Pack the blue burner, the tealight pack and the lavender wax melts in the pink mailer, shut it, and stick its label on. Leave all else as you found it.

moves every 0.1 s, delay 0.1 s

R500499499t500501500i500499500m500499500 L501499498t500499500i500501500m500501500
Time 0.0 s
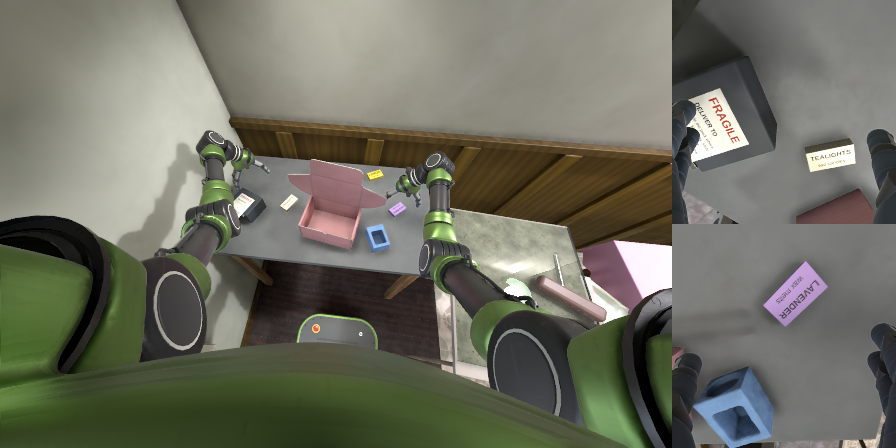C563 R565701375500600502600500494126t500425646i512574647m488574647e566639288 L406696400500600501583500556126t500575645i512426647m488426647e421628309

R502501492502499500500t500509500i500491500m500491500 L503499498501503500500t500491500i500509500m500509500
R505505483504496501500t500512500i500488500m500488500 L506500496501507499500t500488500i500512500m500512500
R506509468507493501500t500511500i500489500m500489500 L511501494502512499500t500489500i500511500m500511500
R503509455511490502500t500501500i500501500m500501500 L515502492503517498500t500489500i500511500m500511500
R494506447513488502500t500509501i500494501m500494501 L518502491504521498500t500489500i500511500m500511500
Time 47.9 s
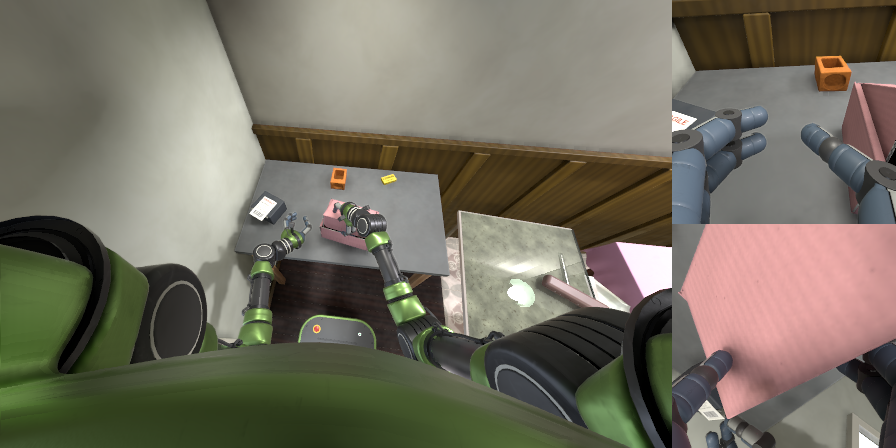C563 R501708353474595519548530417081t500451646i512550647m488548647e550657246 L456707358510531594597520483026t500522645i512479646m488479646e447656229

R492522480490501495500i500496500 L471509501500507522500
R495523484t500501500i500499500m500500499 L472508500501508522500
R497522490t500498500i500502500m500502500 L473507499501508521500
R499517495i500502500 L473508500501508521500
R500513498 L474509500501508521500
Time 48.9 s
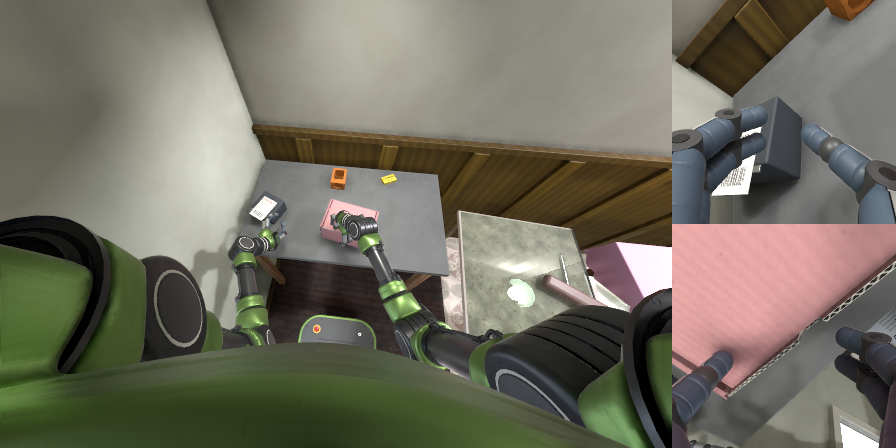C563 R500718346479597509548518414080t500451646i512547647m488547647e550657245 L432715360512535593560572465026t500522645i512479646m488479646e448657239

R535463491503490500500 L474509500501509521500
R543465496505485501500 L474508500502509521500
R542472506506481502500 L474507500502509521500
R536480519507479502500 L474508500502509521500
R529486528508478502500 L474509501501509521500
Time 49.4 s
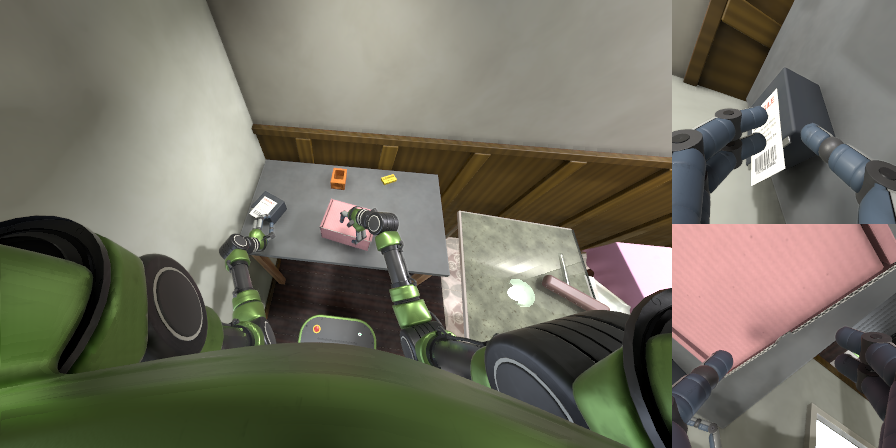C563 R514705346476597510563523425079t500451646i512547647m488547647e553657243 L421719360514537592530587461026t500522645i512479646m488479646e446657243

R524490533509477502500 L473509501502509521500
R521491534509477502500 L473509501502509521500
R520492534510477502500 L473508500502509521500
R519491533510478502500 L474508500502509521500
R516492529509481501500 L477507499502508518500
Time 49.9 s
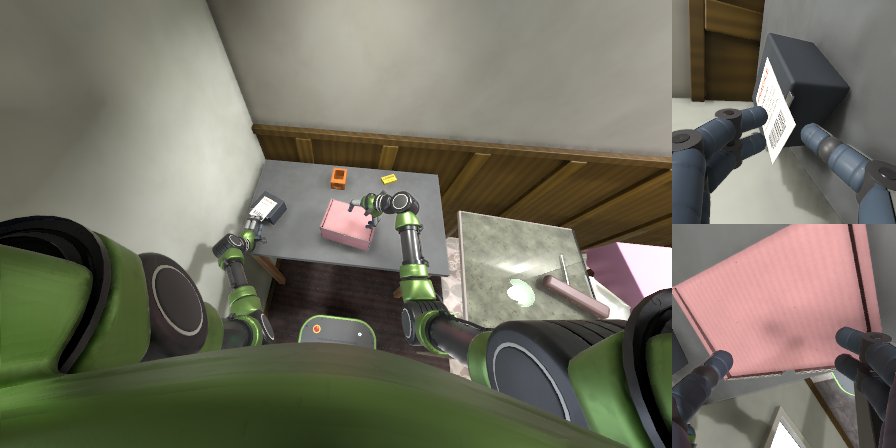C563 R523701359469594513582533454079t500451646i512547647m488547647e555654259 L409723360515538591497592462026t500522645i512479646m488479646e444657246

R513493523507484501500 L481506499501507515500
R508496515505490501500 L488503500501504510500
L494501499
R502499502
R501499499
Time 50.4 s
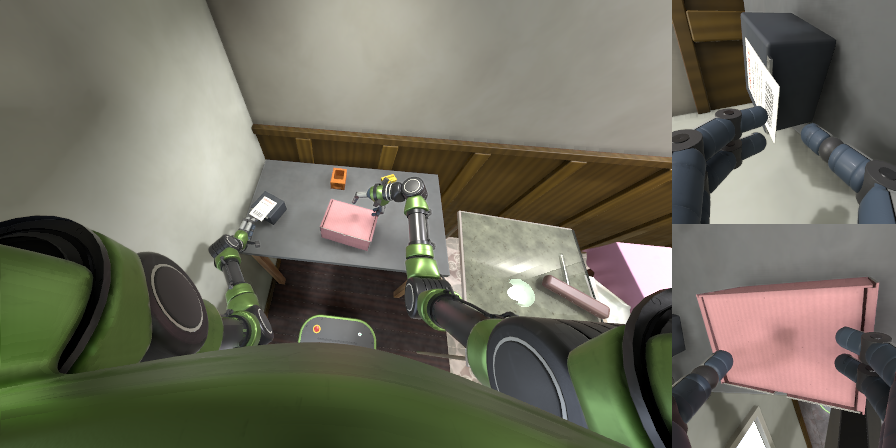C563 R527699367465593515588538472079t500451646i512547647m488547647e557651268 L403726360515540591478591464026t500522645i512479646m488479646e443657247

L500499499500500500500
hold
Rt500505500i500494500m500495500 L501499501
Rt500512500i500488500m500488500 L502500505
Ri500488500 L503500511
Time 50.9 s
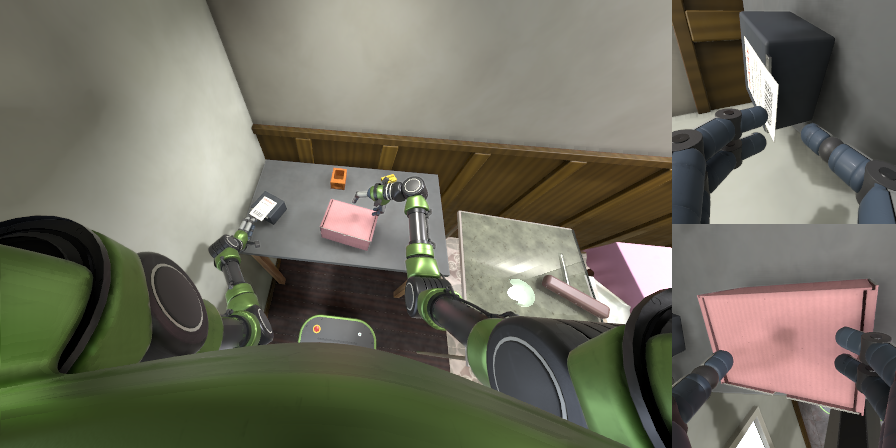C563 R527699368465593515588538472075t500453646i512545647m488545647e557651268 L403725360515540591478591464026t500522645i512479646m488479646e442657248

Rt500512500i500488500m500488500 L504500518
Rt500504500i500498500m500497500 L506501522
Rt500506499i500496499m500495499 L505501521
Rt500505500i500495500m500495500 L505501516
Rt500505500i500495500m500495500
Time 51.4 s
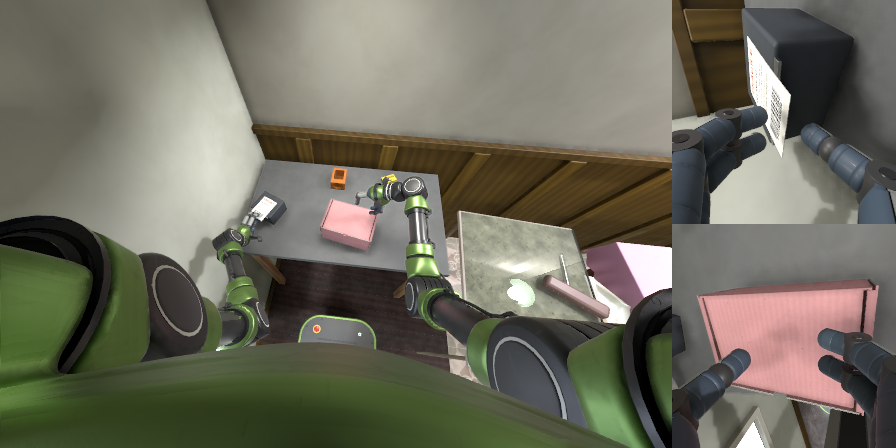C563 R527699368465593515588538472050t500467645i512533646m488533647e557651268 L405726368515540591478591464026t500522645i512479646m488479646e439657254

Ri500496500m500496500
Rt500506498i500496499m500495499
Rt500501500i500499500m500499500
L500499500
L500499500
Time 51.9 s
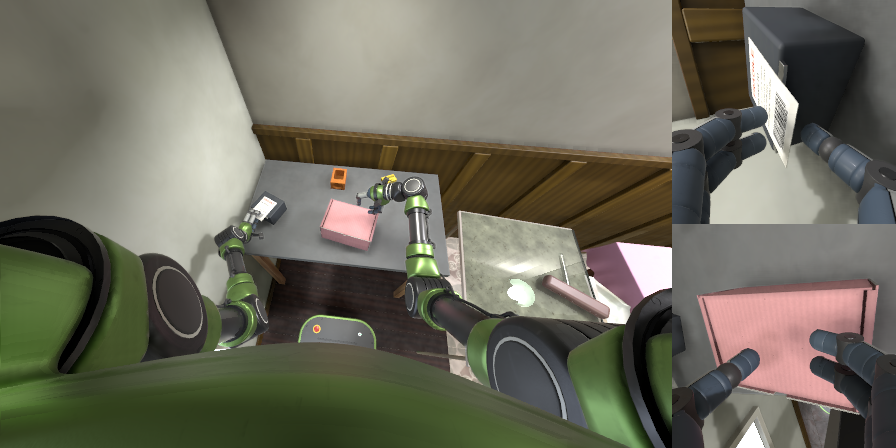C563 R527699368465593515588538472039t500472645i512528646m488528646e557651268 L405726370515540591478591464026t500522645i512479646m488479646e439657255

Lt500498500i500501500m500501500
Lt500495500i500504500m500504500
hold
Lt500495500i500504500m500504500
Lt500495500i500504500m500504500
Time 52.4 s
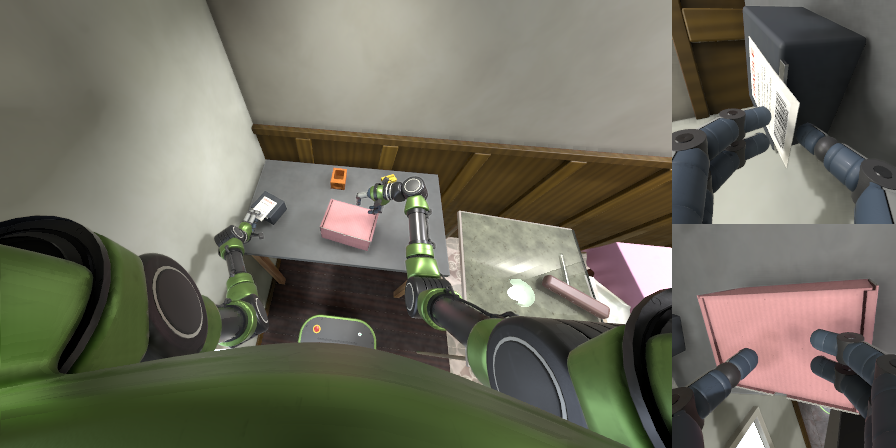C563 R527699368465593515588538472040t500471645i512528646m488528647e557651268 L405726370515540591478591464017t500517645i512483646m488483646e439657255

Lt500495500i500504500m500504500
Lt500495500i500504500m500504500
Lt500495500i500504500m500504500
Lt500495500i500504500m500504500
Lt500495500i500504500m500505500
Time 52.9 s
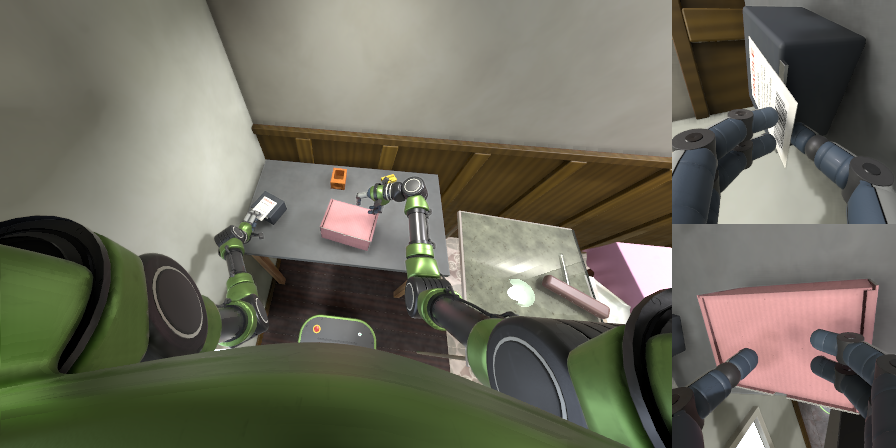C563 R527699368465593515588538472040t500471645i512528646m488528647e557651268 L405726370515540590478591464004t500510646i512488646m488488646e439657255

Lt500495500i500505500m500505500
Lt500497500i500500501m500505500
Lt500500499i500499500m500505500
Lt500496498i500504498m500502499
Lt500492496i500508497m500504498
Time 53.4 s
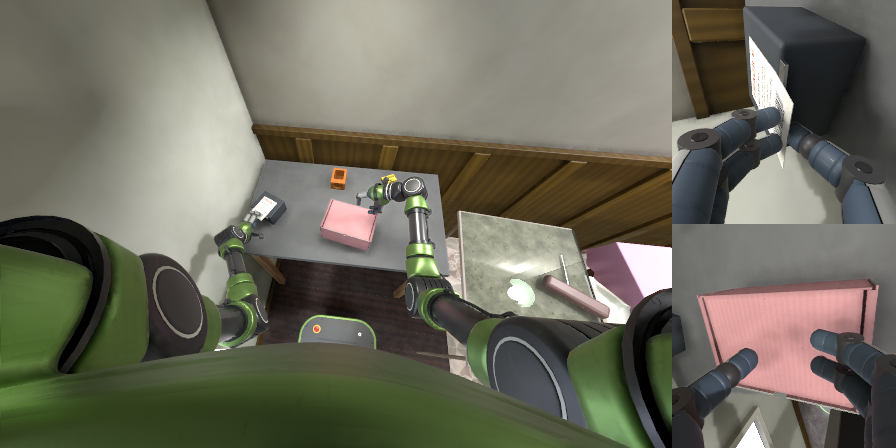C563 R527699368465593515588538472040t500471645i512528646m488528647e557651268 L405726370515540591478591464000t500508646i512489647m488493647e439657255

Lt500488494i500509496m500506496
Lm500507496
Lt500490495
Lm500508497
hold
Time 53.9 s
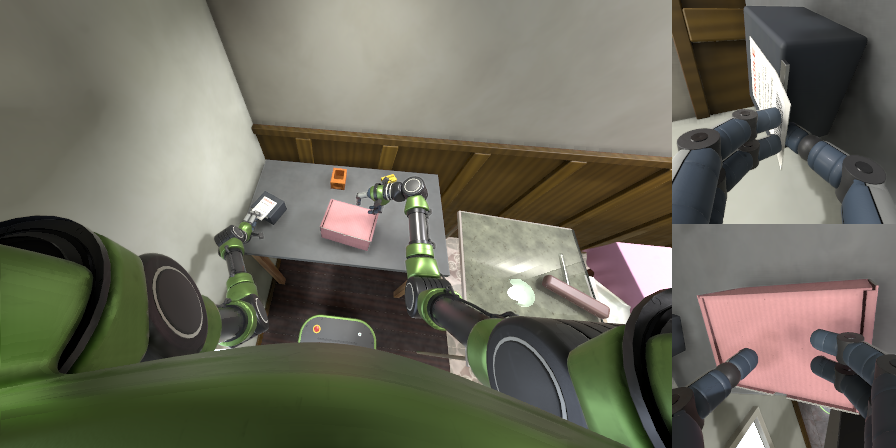C563 R527699368465593515588538472040t500471645i512528646m488528647e557651268 L405726370515540591478591464000t500505645i512490646m488492646e439657255

hold
hold
L500494498
L500487498
L500475496
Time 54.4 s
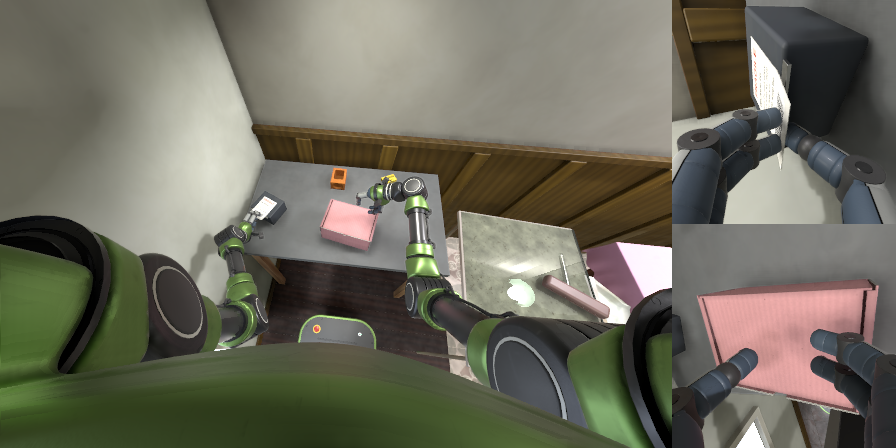C563 R527699367465593515588538472040t500471645i512528646m488528647e557651268 L405725370515540591478591464000t500505644i512491646m488492646e439657254

L499464493
L499453489
L499449484
L504455479500499500500
L513465477501498500500
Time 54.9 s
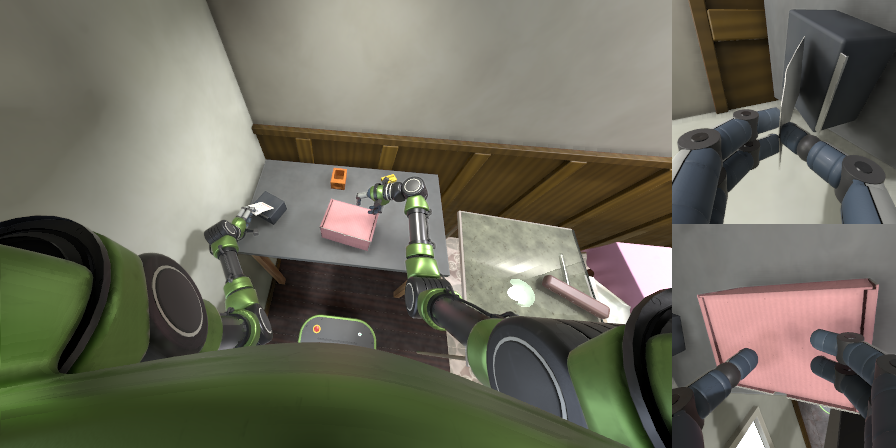C563 R527699368465593515588538472040t500471645i512528646m488528647e557651268 L405707365515540590478590463000t500504644i512491646m488492646e443657247

L530472476501498499500
L547476477501497499500t500492497m500509496
L559479481501496499500
L566484485501496499500
L568487488502496499500
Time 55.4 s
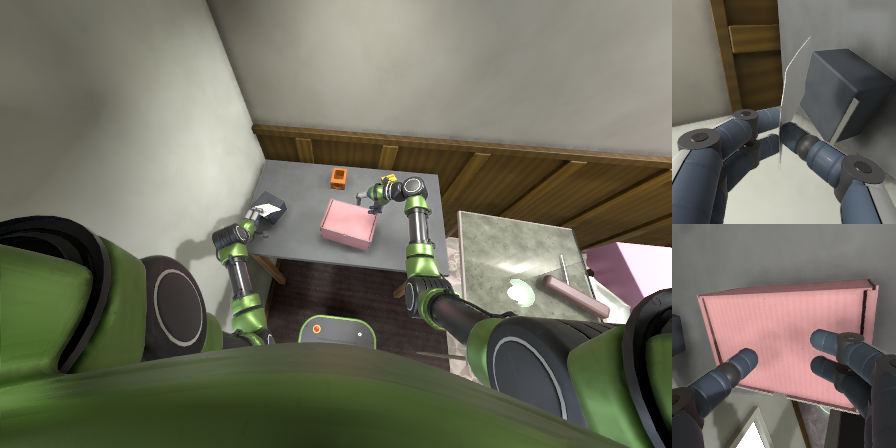C563 R527699368465593515588538472040t500471645i512528646m488528647e556651268 L424697357510540591481591463000t500504645i512491646m488492646e449656231

L569490489501496499500
L569491490501496499500
L569492490501496499500
L569492490502496499500
L569493489501496499500
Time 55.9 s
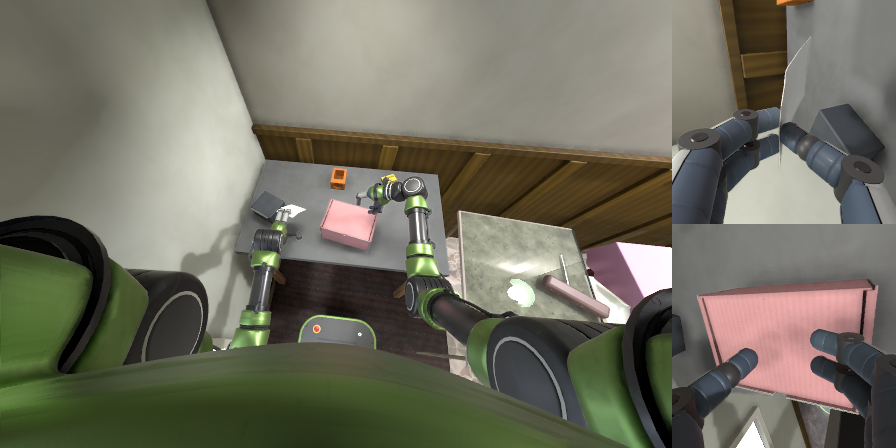C563 R527699368465593515588538472040t500471645i512528646m488528647e556651268 L453694353504538592484591463000t500504645i512491646m488492646e441655223

L569493488501496500500
L570494488501496500500
L570495487500496501500
L570497487499496501500
L570498489499496501500
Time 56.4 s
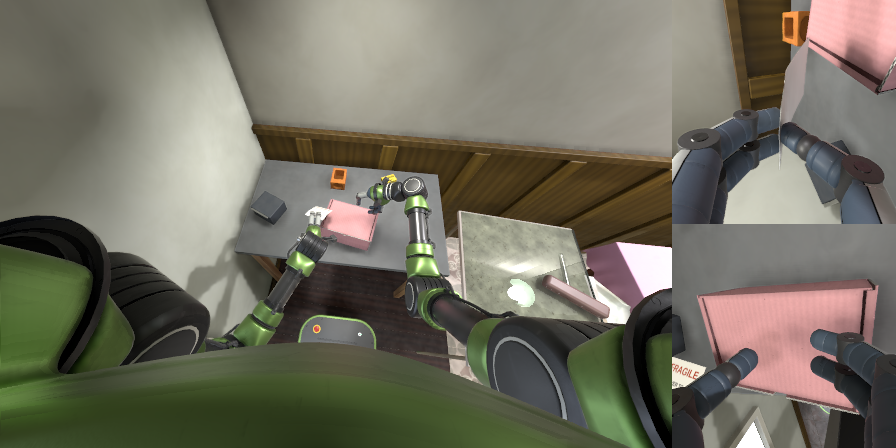C563 R527699368465593515588538472040t500471645i512528646m488528647e556651268 L483692349498538593485591462000t500504645i512491646m488492646e436656234

L569501491499496501500
L563508497498497500500
L553516504
L536528511t500493497i500507498m500510495
L520537514
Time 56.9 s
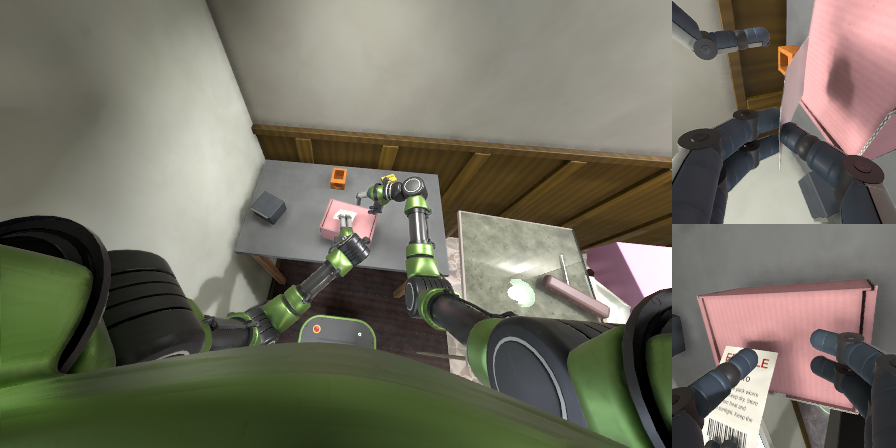C563 R527699368465593515588538472040t500471645i512528646m488528647e556651268 L507697349493539592486591460000t500505645i512491646m488493646e448657248

L508538512
L502533508
L500521503500500499500
L500511500
hold
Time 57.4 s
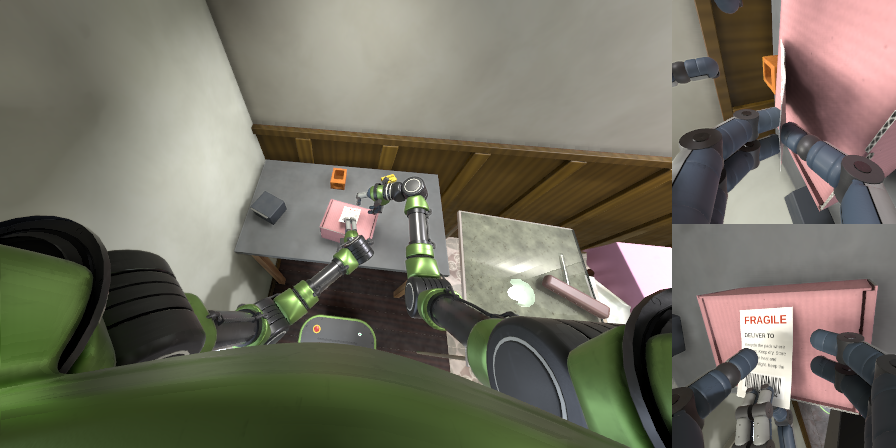C563 R527699368465593515588538472040t500471645i512528646m488528647e556651268 L510709352493539592487591460000t500505645i512491647m488493646e452657252

L500500499
hold
hold
R491503502
R481506505
R468511509
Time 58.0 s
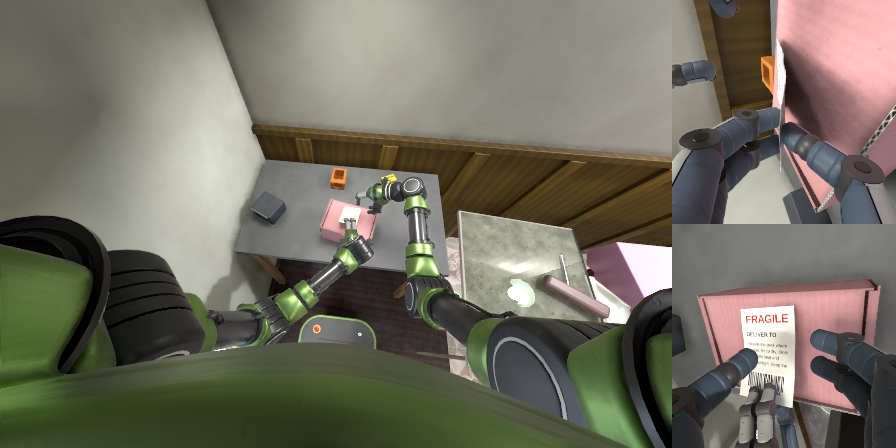C563 R525700368465592515588538472040t500471645i512528646m488528647e555650269 L510709353493539592487591460000t500505645i512491647m488493646e452657252

R460515512
R458518513
R462521511
R473522507
R485522503 Li500508496
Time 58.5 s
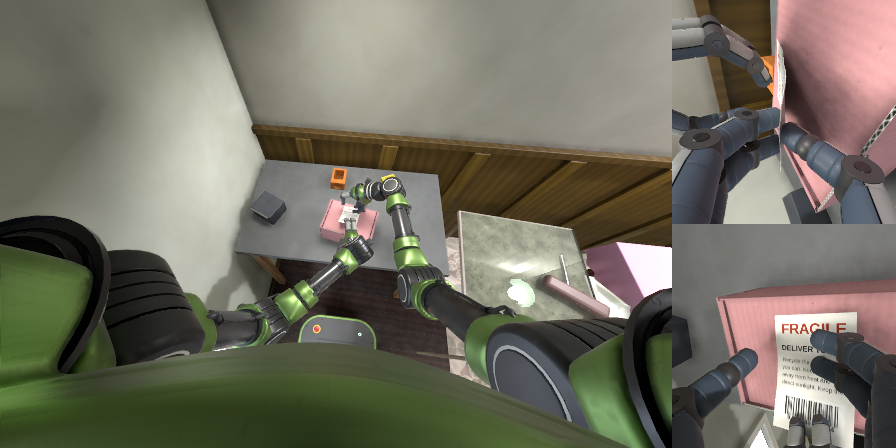C563 R510708373465593515588538472040t500471645i512528646m488528647e551647275 L510709352493540592487591460000t500505645i512491647m488493646e452657252

R494518500
R499514499
R500508498
R500506498
hold
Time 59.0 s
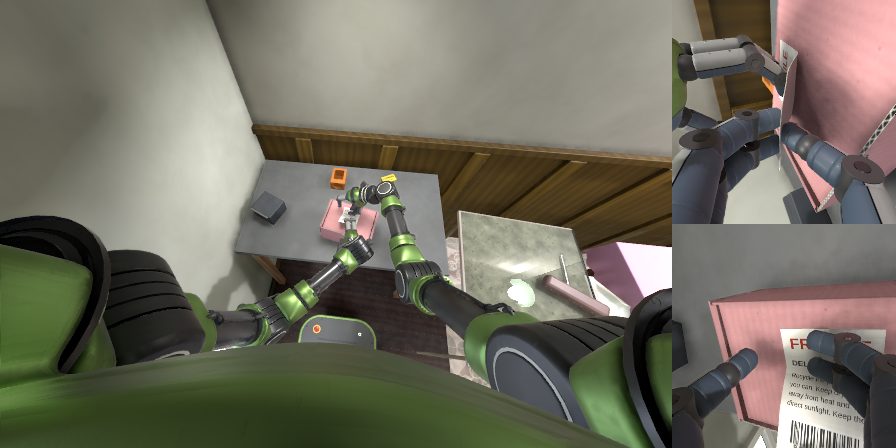C563 R508713374465593515588538472037t500471645i512525645m488525645e550647277 L510709353493539592487591460000t500505645i512491646m488493646e452657252

Ri500504502m500504502
Ri500505502m500505502
Ri500506503m500506502
Rm500507502 L500496500t500496499i500503499m500505498
R499505498i500507503m500508502 L500490502t500499500i500501500m500501500
R499506498i500508503m500508502 L501487503t500501500i500498500m500498500
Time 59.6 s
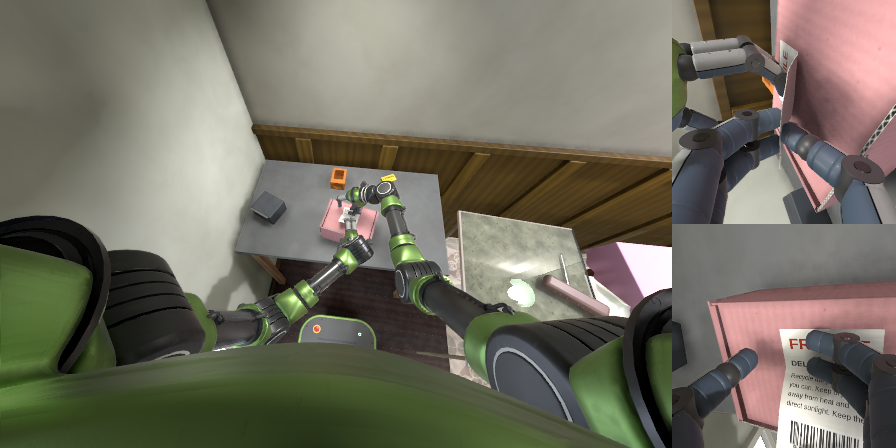C563 R508713374466593515588537472037t500471645i512525646m488525646e550647277 L510709353493539592487591460000t500506645i512491646m488493646e452657253

Rm500508502 L500489502501500500500t500502499i500497500m500497500
Ri500509503m500509502 L500493501t500502499i500495500m500496500
L499496500502500499500t500507498i500493500m500493500
Ri500510503m500510503 L500497500t500507498i500496500m500495500
L500497500502500499500t500506498
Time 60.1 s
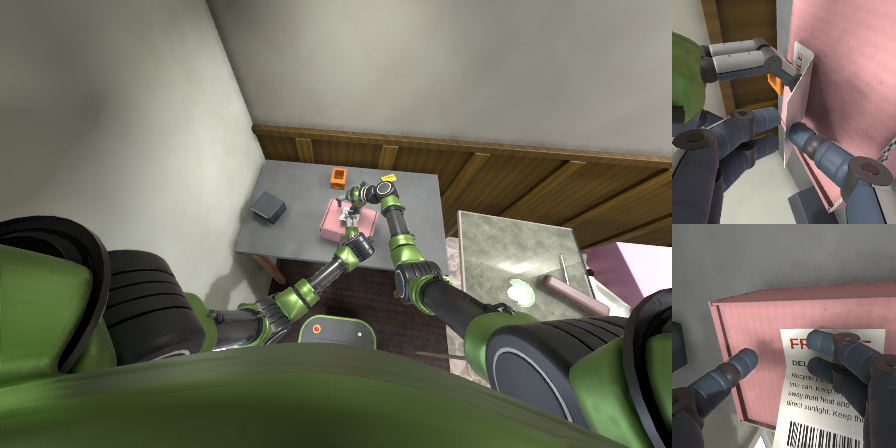C563 R508713374466593516588537472038t500471645i512526646m488525646e550647277 L510705354494538592487591461011t500515646i512486646m488487646e452657253

R500507498i500510503m500511503 L500497500502500500500t500503499
Ri500510502m500511502 L500498500502500500500m500499500
Ri500511502m500511502 L500498500502500499500t500499500
Rm500512502 L500498501502500499500t500498500
L500498501502500499500t500497500
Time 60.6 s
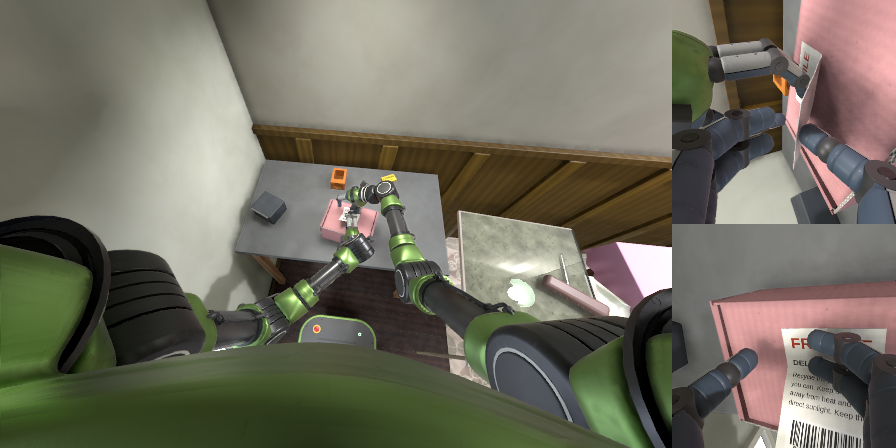C563 R508713375466593515588537472038t500471645i512526646m488526646e550646278 L510705355494536593488593464018t500520645i512485646m488485646e452657253

Ri500512503 L500498501
Rm500513502 L500498501502500500500t500497500
hold
Ri500512503 L500498501502500499500t500497500
Ri500513502m500513502 L500498500502500499500
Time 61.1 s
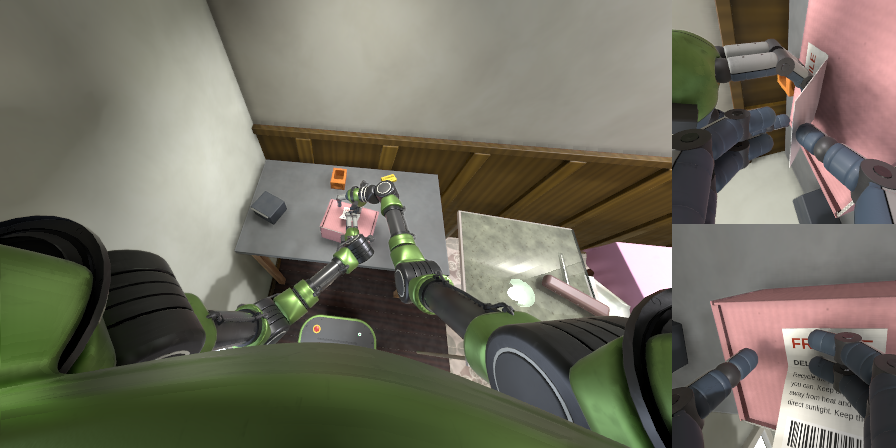C563 R508712375466593515588537472039t500471645i512527646m488527646e550646278 L510704356494533594489594466016t500518646i512485646m488485646e452657252

L500498501502500499500
Rm500514502
L500498501502500500500
Ri500513503 L500498501502500500500t500498499
Rm500514502 L501498501502500499500
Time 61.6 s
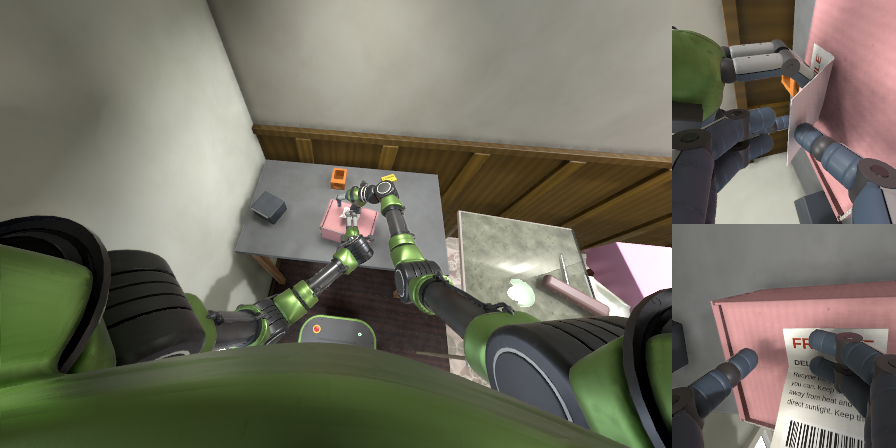C563 R508712375466593515588537472039t500471645i512527646m488527646e550646278 L511703356495531595490595469015t500517646i512485646m488485646e452657252

L501498500502500499500
Ri500514503 L501498500502500499500
Rm500514502 L501498500
L501498501502500500500
Rm500515502
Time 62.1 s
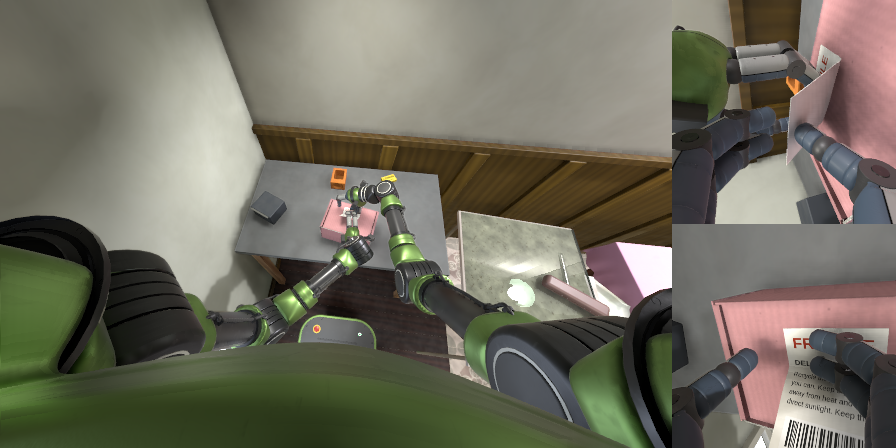C563 R508712375466593515588537472040t500471645i512528646m488528646e550646278 L511702357495528596491595471015t500517646i512485646m488485646e452657252

hold
L500500499t500499500
Lt500501500
hold
Ri500514503
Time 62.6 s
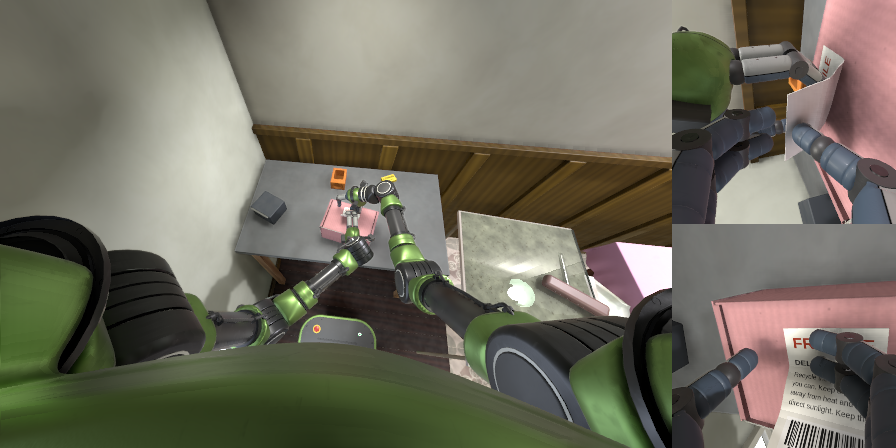C563 R508712375466593516588538472040t500471645i512528646m488528646e550646278 L511702357495527596491596473014t500516645i512485646m488485646e451657252

hold
hold
L497501492t500509500i500490500m500491500
R502507497 L494501483t500513500i500487500m500487500
R502499493 L491501470
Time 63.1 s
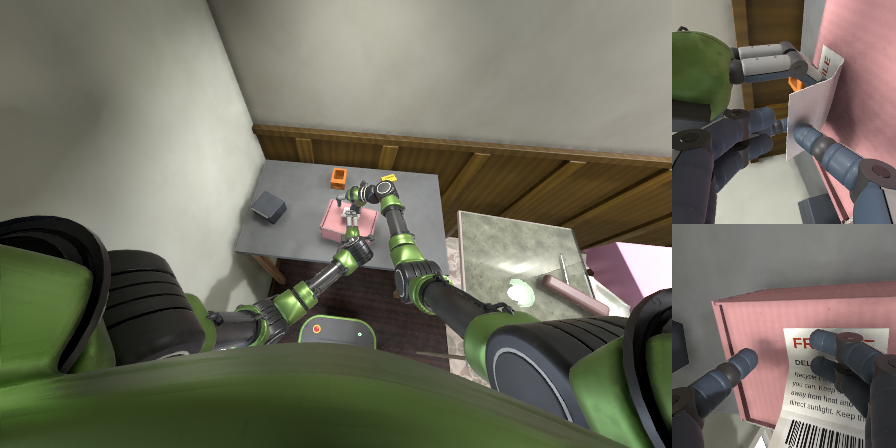C563 R508712375466593516588538472040t500471645i512528646m488528646e550646278 L510702355495527596491596472023t500520645i512481646m488481646e450657251

R501491488i500515503 L488498464
R497491477i500514502m500513502 L483494464
R494496469i500509500m500508501 L477488470
R493505473i500501499m500494499 L464481483
R495511483i500491498m500488498 L451476497
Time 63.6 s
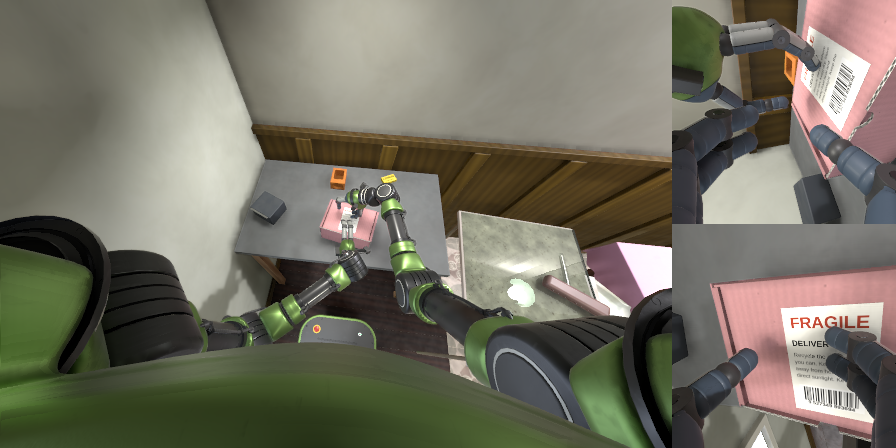C563 R507710367465593515588538472053t500471645i512541649m488541649e550651267 L503700341495527596491596472040t500529645i512472646m488472646e438657240

R497511493i500489498m500488498 L441474508
R498508497i500490499 L439474513
R498498497i500494500m500496500 L447478512
R497490493i500496500 L459483508
R494489481i500498500 L475489504
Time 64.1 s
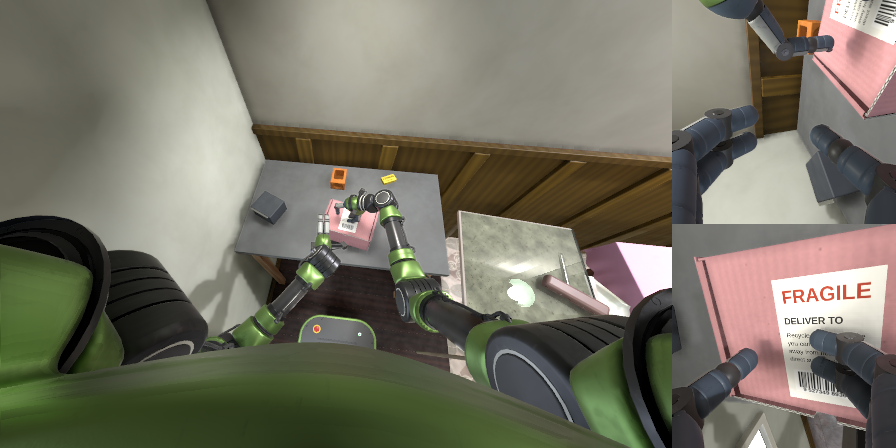C563 R506712364466593515588537472039t500471645i512527646m488528646e550652266 L481690345495528596491596472040t500529645i512472646m488472646e431655228

R491495470500500500500i500501500
R492506472i500502500m500501500
R495512483
R498511493
R500506498
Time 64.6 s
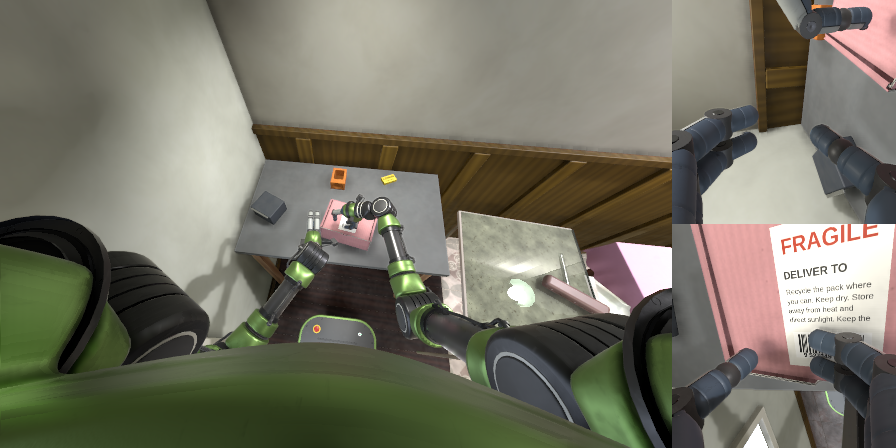C563 R503713356466593515588537472040t500471645i512527646m488528647e550654259 L476688346495527596491596473040t500529645i512472646m488472646e431655227

R501492499
R502480499
R510465495
R521458490
R535461484
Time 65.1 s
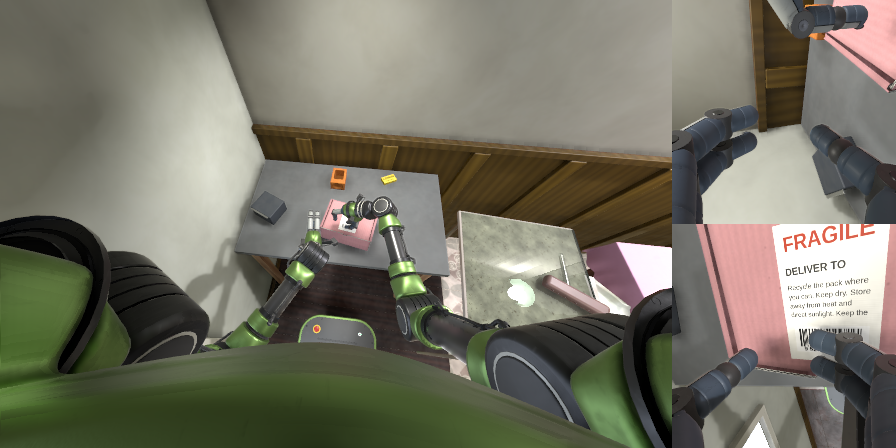C563 R505706355465593515588537472040t500471645i512527646m488528647e551655255 L476688346495527596491596472040t500529645i512472646m488472646e431655226

R545468480
R551474478
R551476478
R544480481
R534485485
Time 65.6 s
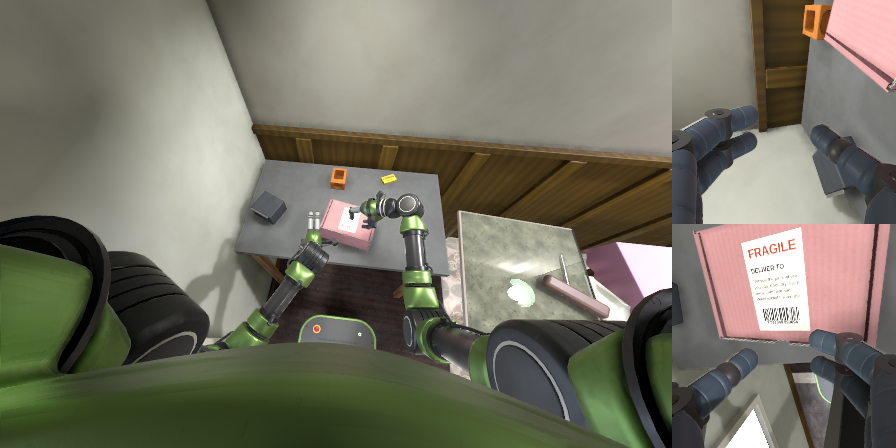C563 R524693347465592515588538472040t500471645i512527646m488528647e555656247 L476688346495527596491596473040t500529645i512472646m488472646e431655227

R520490491
R509495495
hold
hold
hold
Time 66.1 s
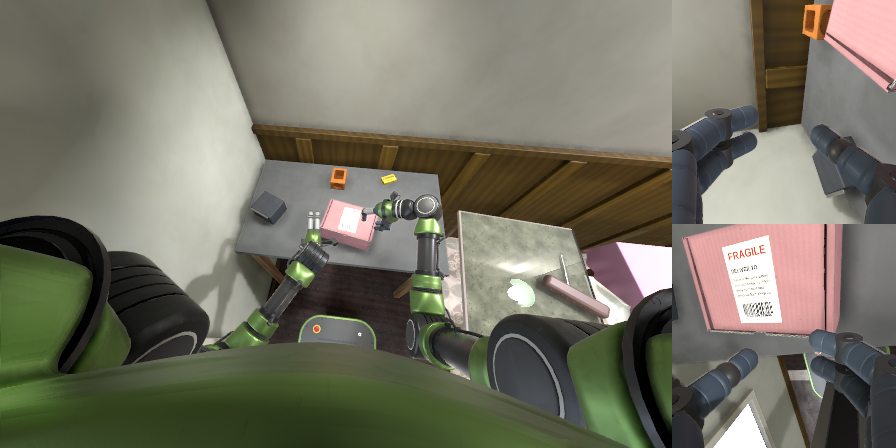C563 R531690344465593515588538472040t500471645i512527646m488528647e555657246 L476688346495527596491596472040t500529645i512472646m488472646e431655227

hold
hold
hold
hold
hold
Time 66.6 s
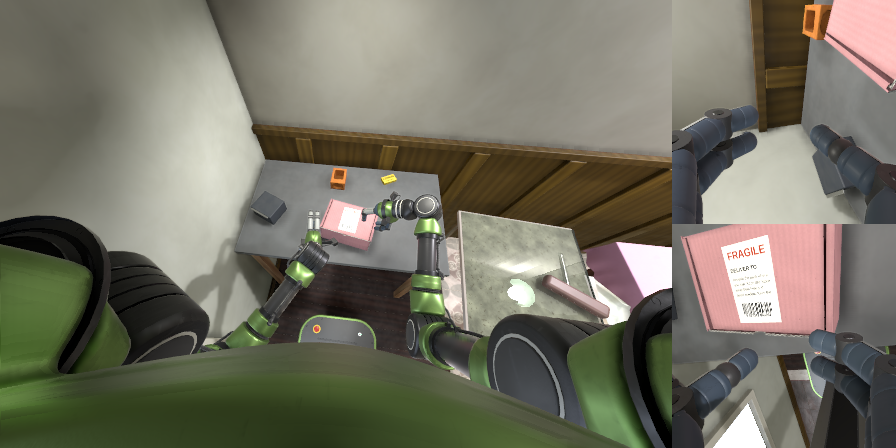C563 R531690344465593515588537472040t500471645i512527646m488528647e555657246 L476688346495527596491596472040t500529645i512472646m488472646e431655227

hold
hold
hold
hold
hold
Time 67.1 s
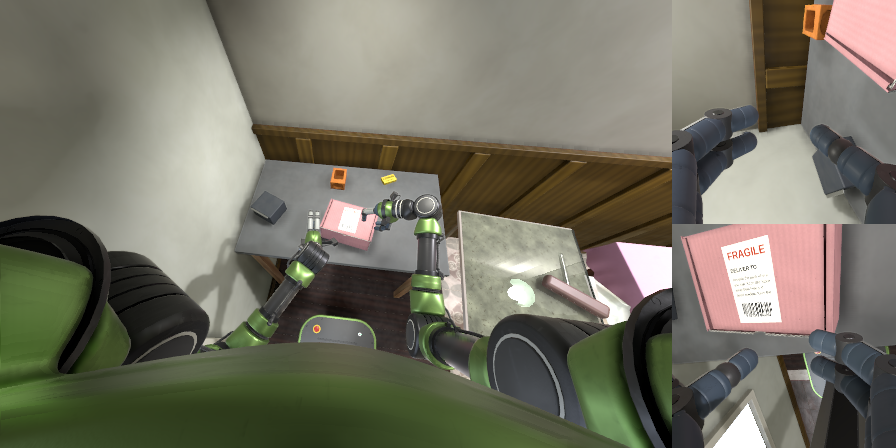C563 R531690344465593515588537472040t500471645i512527646m488528647e555657246 L476688346495527596491596472040t500529645i512472646m488472646e431655227

done
